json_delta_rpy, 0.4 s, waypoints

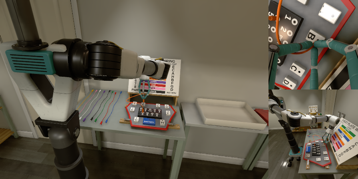R 611 -301 947, -27 -3 -96, 96 -4 -27, 3, tips 0 -8 200, 7 4 200, -5 6 199. Base. Camera -415 -365 1549, 88 12 -46, 14 -99 2

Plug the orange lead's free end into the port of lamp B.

{"arm": {"position": {"x": 0.4, "y": 0.6, "z": -4.9}, "rotation": {"roll": 1.7, "pitch": -0.6, "yaw": -0.5}, "grip": 0.00, "thumb": {"thumb_x": 0.0, "thumb_y": 1.5, "thumb_z": -0.4}, "index": {"index_x": -6.1, "index_y": -3.1, "index_z": -2.2}, "middle": {"middle_x": 3.4, "middle_y": -0.8, "middle_z": -1.1}}, "base": {"forward": -0.1, "left": 0.1, "turn_left": 0.0}}
